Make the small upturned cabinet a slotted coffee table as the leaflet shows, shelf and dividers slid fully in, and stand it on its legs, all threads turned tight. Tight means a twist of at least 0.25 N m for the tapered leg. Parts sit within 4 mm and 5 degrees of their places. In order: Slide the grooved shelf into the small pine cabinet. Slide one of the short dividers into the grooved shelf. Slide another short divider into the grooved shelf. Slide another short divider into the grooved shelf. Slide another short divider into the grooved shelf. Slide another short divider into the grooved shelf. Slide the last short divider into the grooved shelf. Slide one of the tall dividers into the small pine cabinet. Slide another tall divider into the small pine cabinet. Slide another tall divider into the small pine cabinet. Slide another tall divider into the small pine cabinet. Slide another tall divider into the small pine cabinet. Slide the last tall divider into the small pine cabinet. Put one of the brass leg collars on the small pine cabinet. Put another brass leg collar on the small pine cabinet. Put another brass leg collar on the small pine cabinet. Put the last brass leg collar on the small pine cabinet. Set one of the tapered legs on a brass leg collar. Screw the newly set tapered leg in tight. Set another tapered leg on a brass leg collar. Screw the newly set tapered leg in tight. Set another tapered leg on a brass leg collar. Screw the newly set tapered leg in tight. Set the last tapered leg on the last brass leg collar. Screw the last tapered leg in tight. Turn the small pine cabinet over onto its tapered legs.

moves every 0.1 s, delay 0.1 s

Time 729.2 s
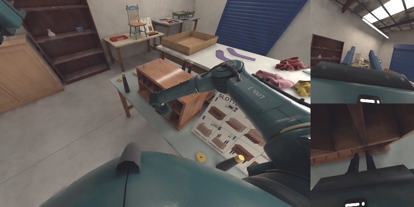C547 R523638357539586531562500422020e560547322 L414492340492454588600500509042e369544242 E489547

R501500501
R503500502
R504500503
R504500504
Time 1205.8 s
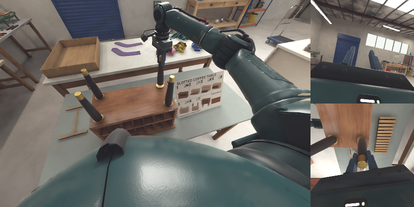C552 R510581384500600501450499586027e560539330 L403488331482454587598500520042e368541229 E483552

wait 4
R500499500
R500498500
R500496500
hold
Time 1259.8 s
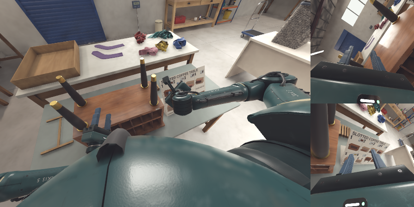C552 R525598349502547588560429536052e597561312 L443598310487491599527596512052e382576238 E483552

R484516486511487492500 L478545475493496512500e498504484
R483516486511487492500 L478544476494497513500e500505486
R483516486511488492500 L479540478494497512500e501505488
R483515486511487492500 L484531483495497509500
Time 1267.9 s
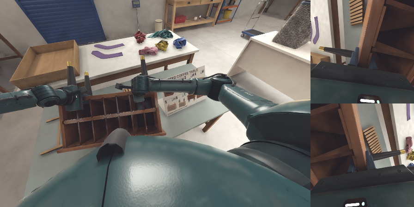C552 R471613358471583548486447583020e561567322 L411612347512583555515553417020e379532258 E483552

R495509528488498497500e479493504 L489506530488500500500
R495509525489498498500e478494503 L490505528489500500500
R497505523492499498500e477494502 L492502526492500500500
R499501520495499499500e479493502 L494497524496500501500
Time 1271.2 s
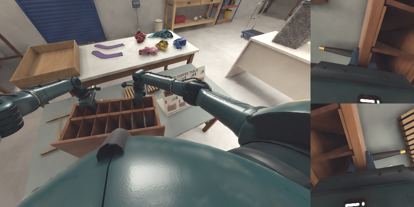C552 R470640359480598493484504599025e541572319 L410640349522598500517496402024e403554280 E483552

R502503499
hold
hold
hold
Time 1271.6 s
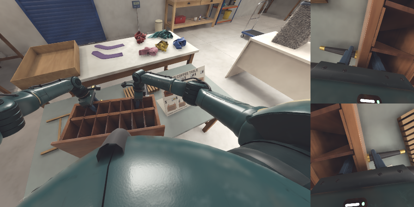C552 R471641359480598493485504599052e540572319 L410640349521598499517496402052e403555281 E483552

hold
R502496500499499500500 L498495500
R505488500499498500500 L495487500499500501500
R508475501 L493473500
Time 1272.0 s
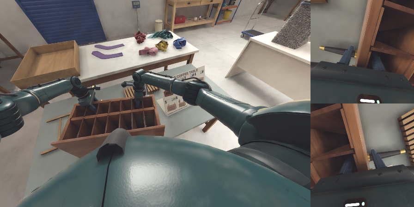C552 R472639359480598492483505598052e541571320 L409638349521598499517495402052e402553281 E483552

R509463502 L492462500
R508455503 L491454500
R506452502 L493451500e486471494
R503451502 L496450501500499500500e489470494
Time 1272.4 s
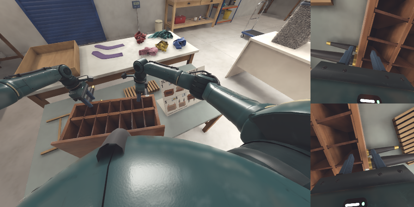C552 R475620360480598492483504598052e548566323 L406619349520598499517495401052e395542278 E483552

R502451501499500499500e502489504 L500451500e492471495
R500450500e500476508 L501450500e495473495
R499451500 L500450500e496476495
R500449501 L500450501e499477497
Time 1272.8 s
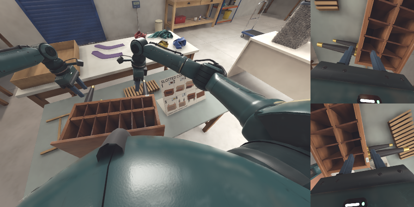C552 R475598361481598492483505598052e549556327 L406597349520598499517496402052e392530275 E483552

R500451500 L501451501e501478497
R500452501 L501452501e503478498
R500455501 L501454501e505479500
R500463500 L500462500e505483501
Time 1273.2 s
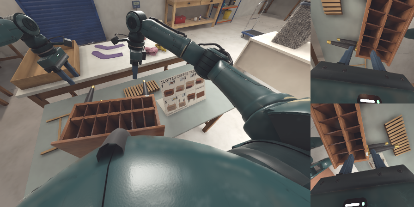C552 R475578361480598491483505598052e547545329 L406576349520598499517496402052e393521275 E483552

R500473500 L501473500
R499485500 L500485500
R499494500
hold
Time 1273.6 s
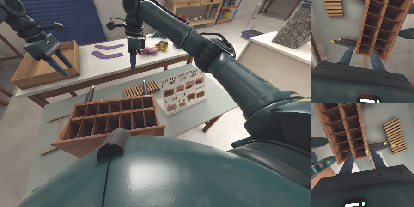C552 R475570361481598491483505598052e545541329 L406568349520598499517495402052e394518275 E483552

hold
hold
L500500500 B500502499
B500506497
B500513495
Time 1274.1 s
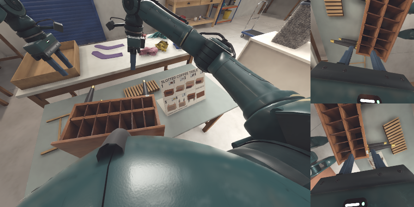C552 R475570361481598491483505598052e545541329 L406568349520598499517495402052e394518275 E483552

L499500500 B500519493
R499500500 B501525491
B501529489
B501532487
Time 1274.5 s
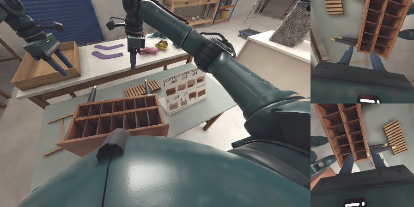C552 R475570361481598491483505598052e545541329 L406568349520598499517495402052e394518275 E483552

B501534486
B501534486
B501534486
B501532487
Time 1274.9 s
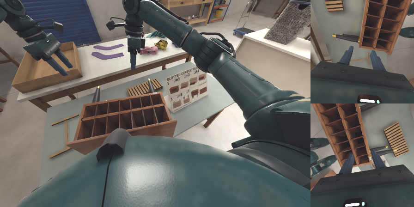C552 R475570361481598491483505598052e546541329 L406568349520598499517495402052e395518275 E483552

B500529488
B500525490
B500520492
B501514495
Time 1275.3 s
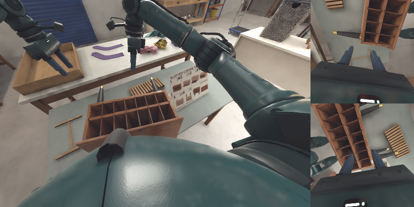C552 R475570361481598491483505598052e546541329 L406568349520598499517495402052e395518275 E483552

B501508497
hold
hold
hold
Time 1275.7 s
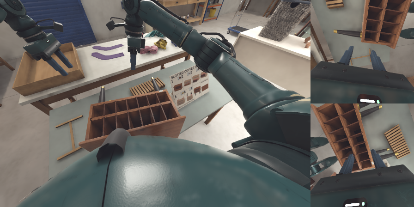C552 R475570361481598491483505598052e546541329 L406568349520598499517495402052e394518275 E483552

hold
hold
R500501500 L500501500
R500505500e500505500 L500505500e500505500
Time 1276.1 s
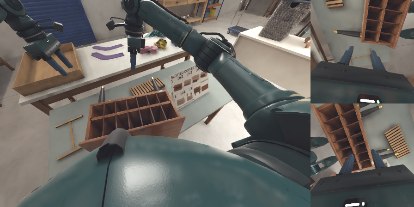C552 R475570361481598491483505598052e546541329 L406569349520598499517495402052e395518275 E483552

R500511500e500512500 L500511500e500512500
R500518500e500518500 L500518500e500518500
R500522500e500521500 L500522500e500521500
R500526500e501524500 L500526500e499524500
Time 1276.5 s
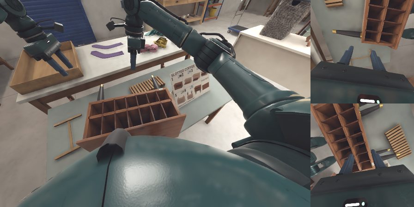C552 R475570361481598491483505598052e546541329 L406569349520598499517495402052e394518275 E483552

R500526500e501524500 L500526500e499523500
R500522500e500522500 L500522500e500521500
R500522500e500522500 L500521500e500522500
R500522500e500522500 L500522500e500523500
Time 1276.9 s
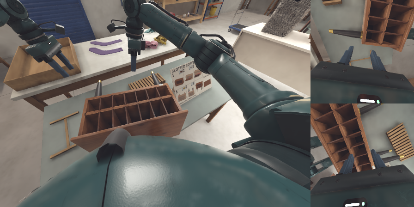C552 R475572361481598491483505598052e546542329 L406570349520598499517495402052e394518275 E483552

R500521500e500521500 L500522500e500522500
R500522500e500522500 L500522500e500522500
R500522500e500522500 L500521500e500522500
R500522500e500522500 L500522500e500522500
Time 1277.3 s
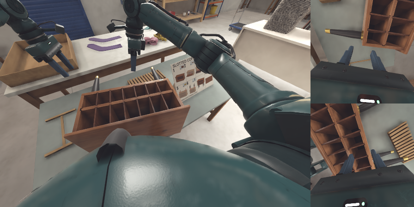C552 R475572361481598491483505598052e546542329 L406570349520598499517495402052e394518275 E483552

R500521500e500522500 L500522500e500522500
R500521500e499522500 L500521500e500521500
R500520500e499520500 L500519500e500520500
R500519500e500519500 L500519500e500520500
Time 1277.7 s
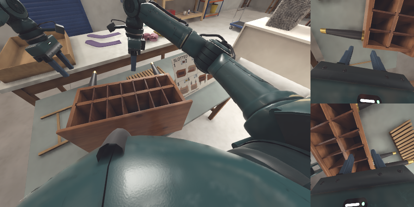C552 R475572361481598491483505598052e546542329 L406570349520598499517495402052e394518275 E483552

R500516500e499517500 L500517500e501518500
R500511500e499513500 L500511500e501514500
hold
L500500500
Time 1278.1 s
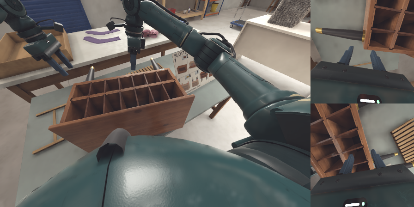C552 R475570361481598491483505598052e546541329 L406568349520598499517495402052e394518275 E483552

hold
hold
hold
R512501498499500504504 L497508494501500496504
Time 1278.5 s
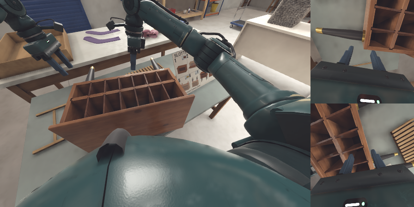C552 R475570361481598491483505598052e546541329 L406569349520598499517495402052e394518275 E483552

R525502497498500508500 L493516487502499491500
R537503495497500512500 L490524480503498487500
R545502493496499516500 L488528476503498484500
R551502492495499517500 L486531473504498482500
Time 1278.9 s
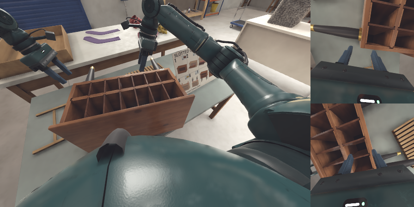C552 R490571359464593488482506598056e566550328 L402578342537593503518496402056e384525265 E483552

R552502492495500517500 L486532473504498482500e476525467
R551501492496500518500 L486531473504498482500e481522468
R551502492496499518500 L486530472504498482500
R551503491495499518500 L487529472504498482500
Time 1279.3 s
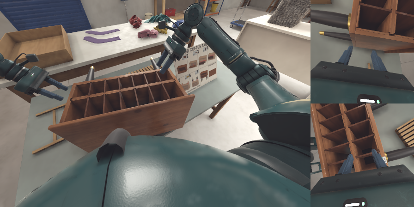C552 R512571356441579483480506598056e592559316 L396591330560579510520497402056e374536251 E483552

R550505490495499518500 L489528472504498482500
R547509487495499518500e544504460 L493525471504498482500
R542514484495500519500 L498523469504498482500
R537520480495500519500 L503519467504498481500e496524473
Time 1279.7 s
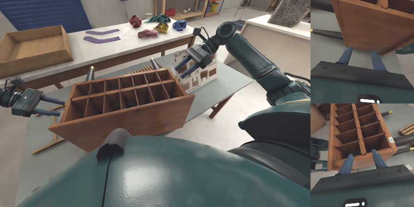C552 R533575350422559478477506597056e611561299 L393602317579559517523498403056e371546240 E483552

R531525477495500519500 L508516466504498481500e498525470
R524530473495499519500 L513513465504498482500e499521469
R520535470495499519500 L518510464504498482500e500517467
R516539469495500519500 L522507463504498482500e501515467
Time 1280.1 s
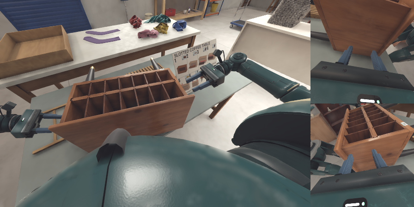C552 R544587339409533474475506597056e621561283 L398607302591534523525497403056e371555226 E483552

R511539469496500517500e499527473 L524505462503498482500e502514468
R509536471497499515500e491540473 L522504465503499484500e504515470
R508533474497499514500e488537477 L520503470503499486500e507519472
R507528478497499512500 L517502474502499488500e509518474
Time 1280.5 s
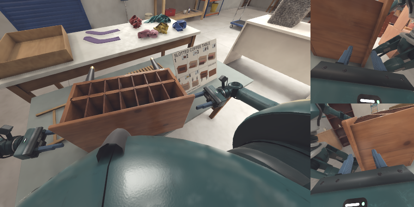C552 R549603326404509473473505596056e619574272 L407609287596510526527496404056e372562213 E483552

R505521483498499508500 L512502480502499490500e508515481
R503513489499500505500 L507502487501499494500e506511488
R501506495499500503500 L504501494500500497500e504507494
hold
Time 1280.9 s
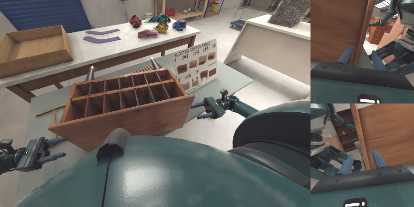C552 R550609321404500473473504596056e617579269 L411609281596500528528495404056e375566207 E483552

L501501500
hold
hold
hold
R489502499 L507497506e502505499
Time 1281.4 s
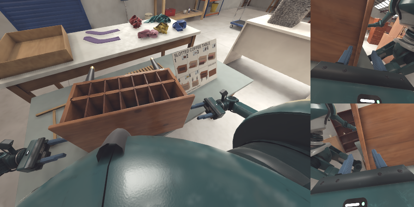C552 R550609321404500473473505596056e616579269 L411609281596500527527495404056e375567207 E483552

R478503498 L515495512501499499500e505510499
R475503496 L518496511e506511498
R478501495500500499500 L517499507500500500500e506510497
R483500495 L514500505e505509497
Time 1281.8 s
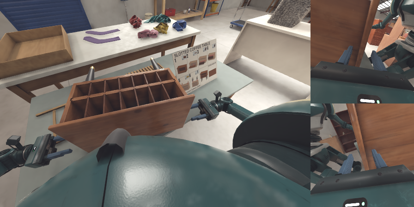C552 R541610320404500472472505596056e614582269 L418608285596500528528495404056e377571206 E483552

R488500497 L511500503e504507498
hold
R497500499
hold
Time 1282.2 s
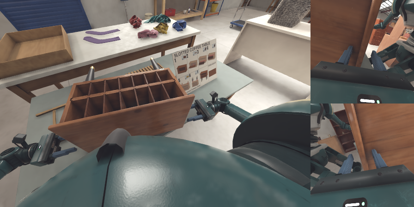C552 R538610319404501473473505596056e614583268 L420608286596500528528495404056e378573205 E483552

R497500499500499500460 L503500501500501500460
R498500499500499500460 L503500501500501500460
R498500498500499501460 L503500500500500500460
R498500496500499501460 L503499498500501500460
R498500496500498500466 L503499497501502500463
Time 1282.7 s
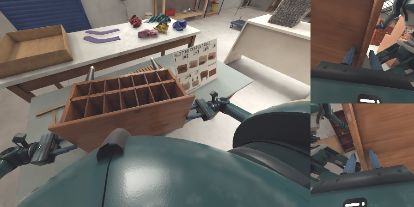C552 R538610320404501474474504596029e614583268 L420608286596500529529495404033e378572205 E483552

L503500498501501499500
hold
hold
hold
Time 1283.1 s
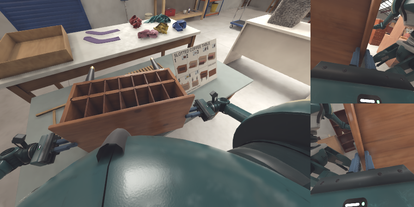C552 R538610319404501473473504596016e614583268 L420608286596500528528496404016e378573205 E483552

L503500501499500500500
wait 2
R497495501497499500500 L502495503497500499500e501501499
R496489505495499499500 L501489507495500499500e502503499
R495481509492499498500 L500481512491500498500e501502501
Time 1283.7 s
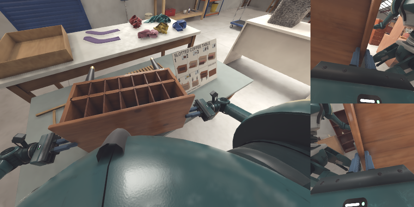C552 R538609320404501473473507596016e615582269 L420606287596500528527494404016e379574205 E483552

R494476512491499498500 L499476514490499497500e500501502
R494469513490499498500e499498508 L499469515490499497500e500500502
R494463513490499498500e498499507 L499462516490499496500e500500502
R493456514489499498500e497499509 L498455517489499495500e500500505
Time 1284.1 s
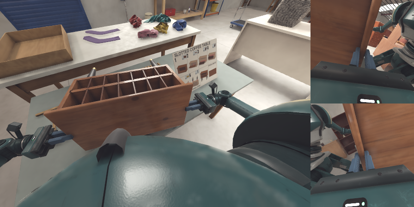C552 R536598325404502473474521594016e615580272 L418596292596501527527480406016e379574206 E483552

R493454514489499498500e497497512 L498453518489499495500e500502507
R493453514488499498500e495499513 L498452517488499495500e501504510
R493452513487499498500e496497516 L498451517488499494500e501504513
R493451512487499498500e496494518 L498450516488499494500e501504516
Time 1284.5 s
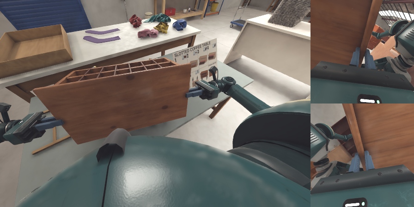C552 R534582332404503473476537590016e614579276 L416580299596502528526463411016e380576210 E483552

R493452512487499498500e494496520 L498450516488499494500e500503519
R493452513486499498500 L498450517487499494500e497497521
R493453513486499498500 L498451517487499493500e493489522
R493453514485499498500 L498451518486499493500
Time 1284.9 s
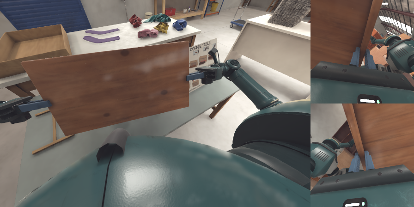C552 R532565340404503473479554581016e612576285 L414563306596502527524446419016e379575219 E483552

R493454514485499498500 L498452518486499493500
R493456515484499498500 L497453519486499493500
R492457515484499497500 L497454519485499493500
R492460514484499497500 L498457518485499493500
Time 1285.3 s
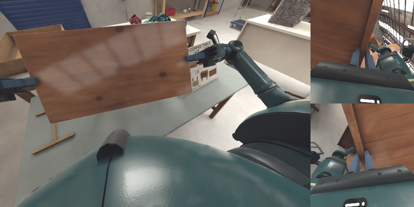C552 R529550349404502473482571568016e608570296 L411548315596502527520429433016e377569230 E483552

R493464514484500497500 L498460517485498494500
R493467514484500497500 L498464518486498494500
R493469514484500497500 L498466518486498493500
R492470514483500497500 L498467518485499493500
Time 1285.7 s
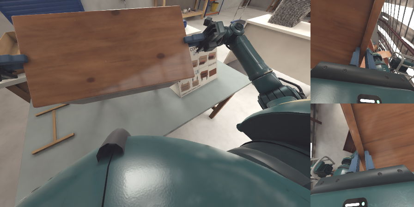C552 R527539357404502472487584552017e602565305 L409538323596502527516416449017e377563241 E483552

R492470514483500497500 L498466518484498493500
R493472512484500497500 L499468515485498494500
R494475509485500497500 L500470513487498494500
R495477506487500498500 L501473509489499494500e501484513
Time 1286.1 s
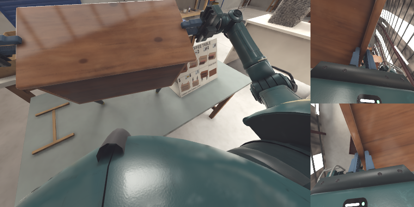C552 R525532365404502472492594532017e596559313 L406531331596502528511406468017e378557250 E483552

R496479503489500498500 L502475506490499495500
R497482498491500499500 L503477501492500496500
R498484494494500500500 L504479497495500496500
R499484493498500500500 L505479495498500497500
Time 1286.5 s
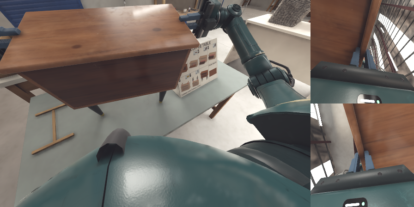C552 R524530367404501473497599516016e594557314 L405528334596502528506401484016e379554252 E483552

R499483494498500501500 L505479496499500497500
R499482494498500501500 L505480496499500497500
R499482493498499501500 L505481495499500497500
R499483493498500501500 L505483495498500497500
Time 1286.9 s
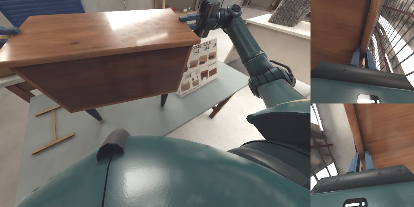C552 R524531367404502473500600508016e595557314 L405528334596502528504400492016e378553252 E483552

R499485493497500501500 L505484495498500497500
R499486493497500501500 L505485495498500497500
R499487494497500501500e497501502 L505485495498500497500
R499489494498500501500 L505487495499500497500
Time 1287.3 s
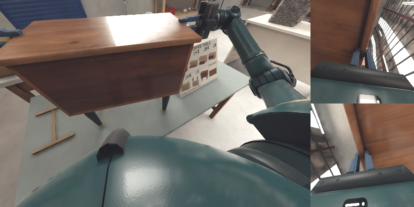C552 R524532367404502472502600501016e595558314 L405530334596502528502400499016e378554251 E483552

R499487494 L505490496500500497500
R499489494 L505492496
R500492495500500502500 L506493498e503505503
R500494496 L507492498e502503503
